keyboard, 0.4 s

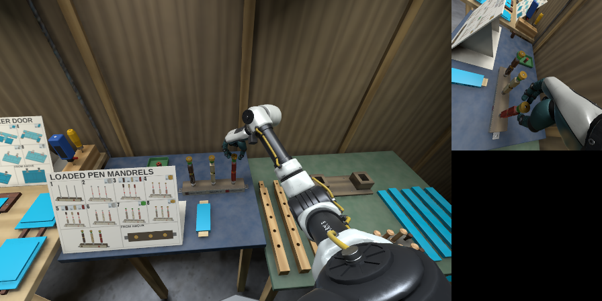R 34 551 592, 1 100 0, -93 1 36, 28, tips 15 25 124, 23 68 125, 6 68 125, -10 40 66, -21 39 59. Base. Head -33 41. Camera 1557, 0 66 75, 100 0 0

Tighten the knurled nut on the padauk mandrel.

> a1 w1 q33 x1
